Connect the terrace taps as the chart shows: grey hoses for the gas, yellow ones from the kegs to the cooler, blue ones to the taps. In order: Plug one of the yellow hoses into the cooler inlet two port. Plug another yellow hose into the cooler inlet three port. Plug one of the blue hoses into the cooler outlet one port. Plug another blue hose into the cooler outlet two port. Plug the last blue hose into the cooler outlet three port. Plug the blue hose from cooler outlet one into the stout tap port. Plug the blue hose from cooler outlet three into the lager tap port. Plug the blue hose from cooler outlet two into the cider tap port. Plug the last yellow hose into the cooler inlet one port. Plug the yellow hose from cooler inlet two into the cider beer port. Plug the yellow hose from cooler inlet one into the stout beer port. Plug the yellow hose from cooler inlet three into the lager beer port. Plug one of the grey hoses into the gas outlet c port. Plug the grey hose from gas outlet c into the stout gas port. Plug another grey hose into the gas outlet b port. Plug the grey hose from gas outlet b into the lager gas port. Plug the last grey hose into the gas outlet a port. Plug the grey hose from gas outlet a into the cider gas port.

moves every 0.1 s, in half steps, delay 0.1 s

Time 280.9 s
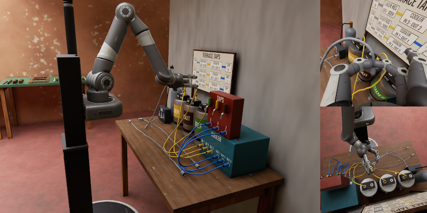C516 R540571633550529582586472458000t500489657i530595677m500507660r470594676e452467583

R553504583524544506500e509520544
R555506583522546508500e503526562
R553508587522546508500e497532574
R553510589522546508500e493538582
R547520579518542508500
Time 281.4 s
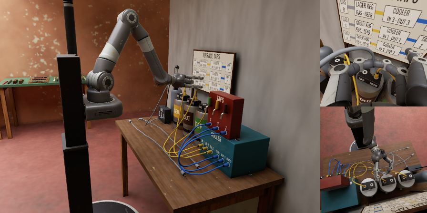C516 R558571658580518557559492420000t500489657i530595677m500507660r470594676e454475601

R533536560514532506500
R519546540510522504500
R510544522
R502532512502504500500
R500518506
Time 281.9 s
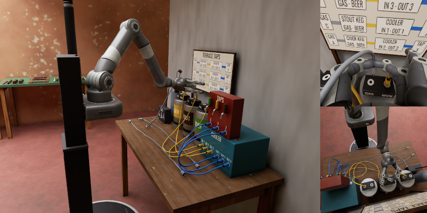C516 R563581666588517544544499410000t500489657i530595677m500507660r470598675e456485614

R498508506
hold
hold
hold
R502502504
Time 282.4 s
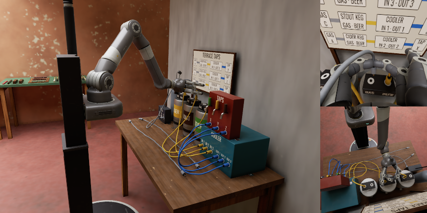C516 R563582666588517544544499410000t500489657i530595677m500507660r470598675e456486615

hold
hold
hold
hold
hold
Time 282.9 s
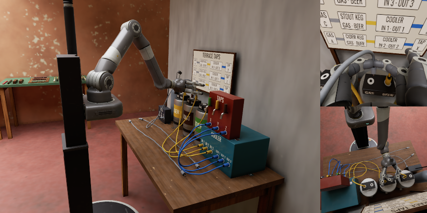C516 R563582666588517544544500410000t500489657i530595677m500507660r470598675e456486615

hold
hold
hold
hold
hold
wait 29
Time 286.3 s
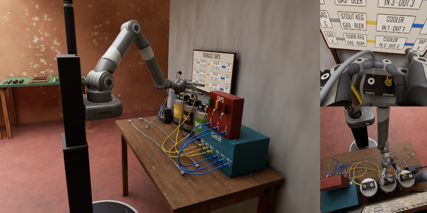C516 R563582667588517544544500410000t500489657i530595677m500507660r470597675e456486615

hold
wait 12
R496510502502500504500
R492520502504500506500
R492526500504500506500
R494526502504500508500
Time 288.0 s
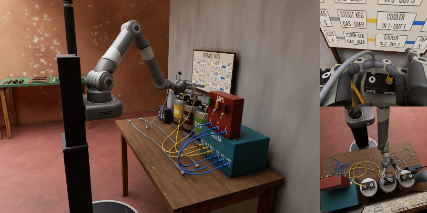C516 R562584667588518544544502410000t500489657i530595677m500507660r470597675e456486615

R500522504
R504518504
R506516506
R506516506
R502518504
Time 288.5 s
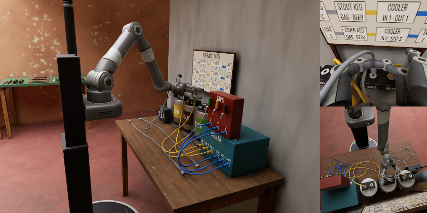C516 R563589667588520544544504410000t500489657i530595677m500507660r470598675e458489617

R500520502
R498516504
hold
hold
hold
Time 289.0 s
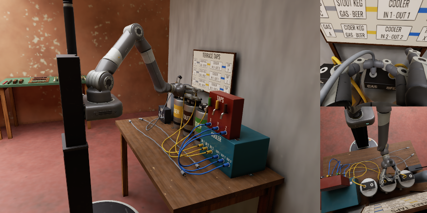C516 R563591667588520544544503410000t500489657i530595677m500507660r470599674e459490618

hold
hold
R500502504
R500492502
R500486502
R500484502
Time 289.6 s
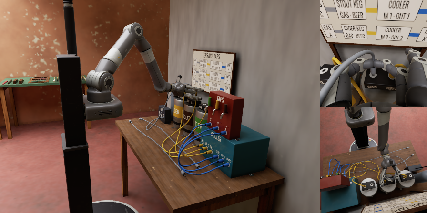C516 R563590667587521544544503410000t500489657i530595677m500507660r470599674e459489617

R498488500
R496494500
R500504502
R504510504
R508514504
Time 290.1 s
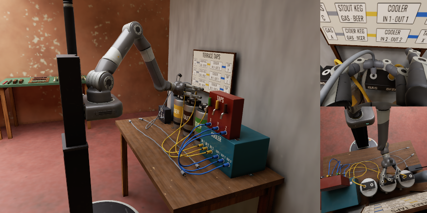C516 R562588667587520544544504410000t500489657i530595677m500507660r470598674e458488616

R506516504e506516514
R502518504
R500518504
R500518502
hold
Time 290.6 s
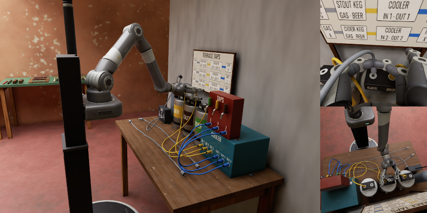C516 R563590668588520544544503410000t500489657i530595677m500507660r470598674e459490618

hold
hold
hold
hold
R500508502
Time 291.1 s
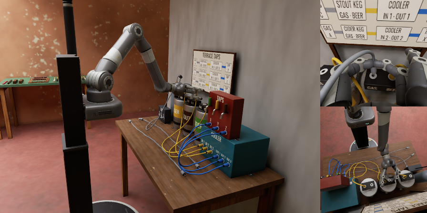C516 R563590668587520544544503410000t500489657i530595677m500506660r470598674e459490618

R500500502
R500492504
R500486502
R494488498
R488494496
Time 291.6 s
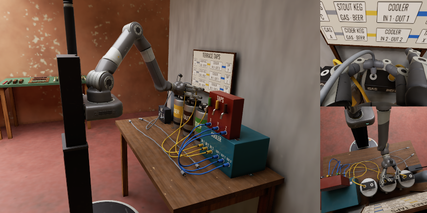C516 R563588667587521544544504410000t500489657i530595677m500506660r470598674e458488617

R492502498
R502510502
R508514504
R508516506
R502518504
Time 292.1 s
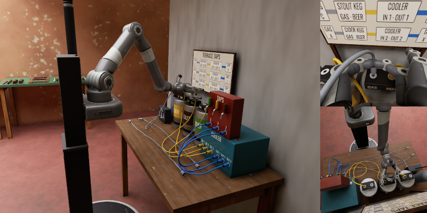C516 R563590667587520544544504410000t500489657i530595677m500506660r470598675e459489617

R498518502
R498514502
hold
R500510502
hold
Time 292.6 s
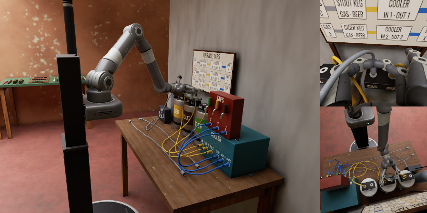C516 R563591667587520544544503410000t500489657i530595677m500506660r470598674e459490618

hold
hold
Rm500473479
hold
hold
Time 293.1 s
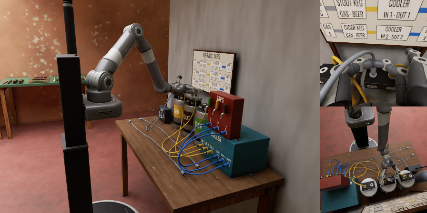C516 R563591667587520544544503410000t500489658i530595677m500506660r470598674e459490618

hold
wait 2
Rm500473480
R500512502
R500520502
R498530502
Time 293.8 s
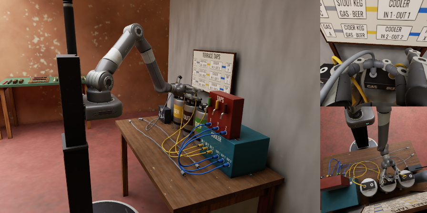C516 R563591667587520544544503410000t500489658i530595677m500506660r470598674e459490618

R498536502
R500536502
R498538500
R496540500
R494540500
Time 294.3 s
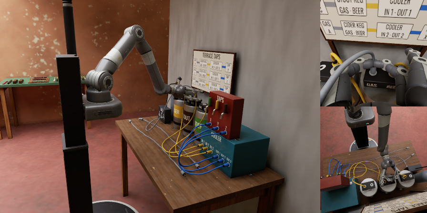C516 R563594667588520544545501411000t500489658i530595677m500506660r470601673e461493620

R494534500
Rr500493504
R494532500
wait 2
R494522500e502512510
R496512502
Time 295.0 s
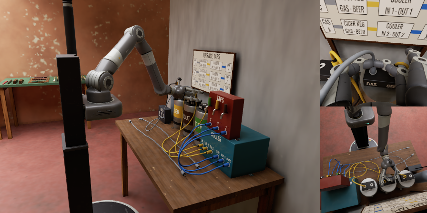C516 R563595667587520544545500411000t500489658i530595677m500506660r470603672e461493620

R498502502
R500494502
R500494504
R498496504
hold
hold
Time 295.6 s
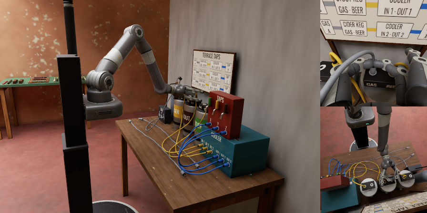C516 R563594667587521544545502411000t500489658i530595677m500506660r470602672e460492619

R498494504t500517488
R498492504
hold
hold
R498514502
R496532502
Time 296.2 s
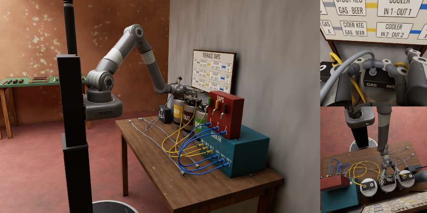C516 R563594667587521544545503411000t500489658i530595677m500506660r470602673e460491619

R494534502
R494532500
hold
R494528500
R496514502
R500500504
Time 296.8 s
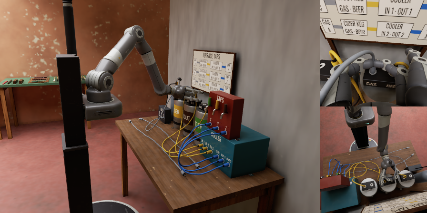C516 R563595667587520544545501411000t500489658i530595677m500506660r470602672e461493620

R500498504
R498500504
hold
hold
R494502502t500515490i500503498m500476482r500495503
R488498500t500505495i500514492m500490491r500506496
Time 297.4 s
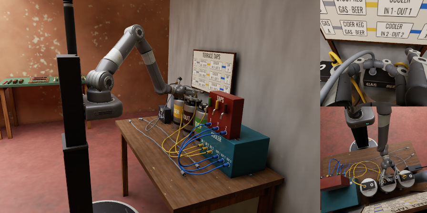C516 R563594667587521544545502411000t500489658i530595677m500506660r470603672e460492619

R470490490t500494500i500523486m500507498r500516490
R450478479t500490501i500521486m500513500r500516489
R426458465t500491500i500515489m500511500r500516488e454450471
R415448457498498498500t500491500i500510492m500508502r500509492
R422452467482490494500t500494500r500504496
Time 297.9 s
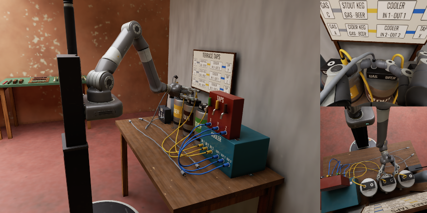C516 R552589663587521545545504411013t500481658i530619661m500517660r470621660e454485615

R440462481466480490500
R454470491458474485500t500498500
R460474493456472485500
R460474495454472485500
R460474497454470485500t500501500
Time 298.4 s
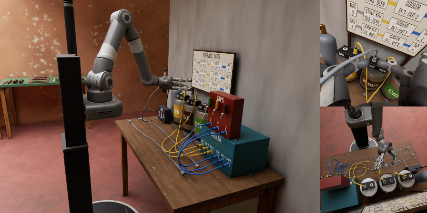C516 R536579658580527553559473424021t500475658i530625657m500520660r470625657e443471601

R460476499454470485500
R460480501454470485500t500502500
R456488511458468483500
R458498517460468481500
R458510527462466479500t500501501
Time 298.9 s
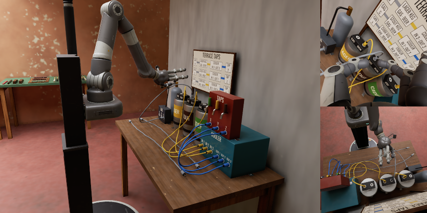C516 R524573659569539561568437463020t500477658i530625657m500520660r470625656e434463585

R456516533464462480500
R456520533466462480500t500501500
R456520535466462478500
R453520537466460478500
R453520537466462480500
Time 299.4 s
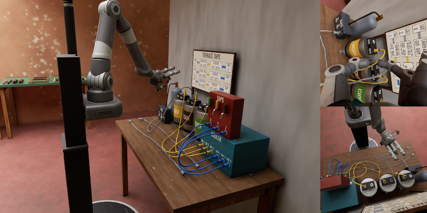C516 R511578667556548567557418511019t500478658i530625657m500520660r470625656e431463585

R456520535466462480500e486504512
R454520535468460478500
R451522537470460478500
R451528537470460480500
R451532537470456482500
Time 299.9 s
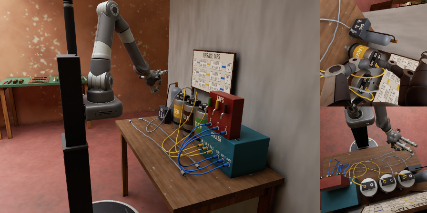C516 R497585679540560569522421557019t500478658i530625657m500520660r470625656e428464590

R449534537472454482500
R447538537476454484500
R445544537478452486500
R446548535480450486500
R445550537484448488500
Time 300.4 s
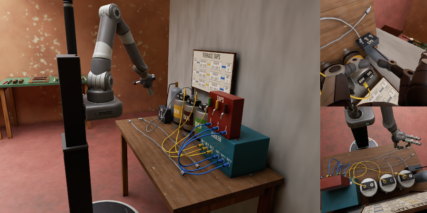C516 R484595688523571567483435574019t500478658i530625657m500520660r470625656e430467596

R444554535484448492500e523528548
R444558535484448494500e523532552
R446560535486446494500e521536554
R448558533488446492500
R450556531488446490500
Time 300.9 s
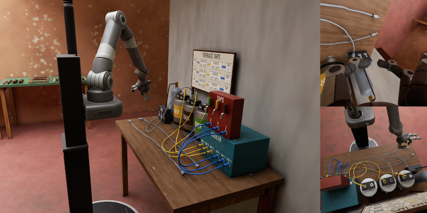C516 R468610698498579561441450563019t500478658i530625657m500520660r470625656e435475610

R452556531488446490500
R454556529488448488500
R458554529488448486500
R460552527490448484500
R462552525492448484500
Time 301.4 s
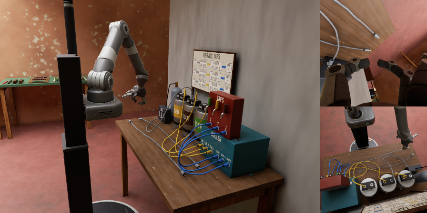C516 R454626706480587545411465529019t500478658i530625657m500520660r470625656e435487625

R464550524492448482500
R466550524492450480500
R466548524494450482500
R466550522494450482500
R474554518494458484500
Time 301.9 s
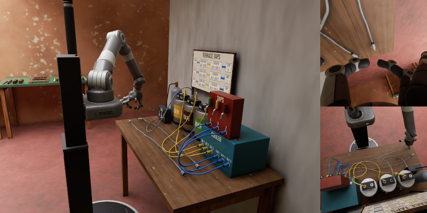C516 R444641713477594527403481483019t500478658i530625657m500520660r470625656e428501638

R478554514496468488500
R488548510498482492500
R496538504
R498522500
R500508500
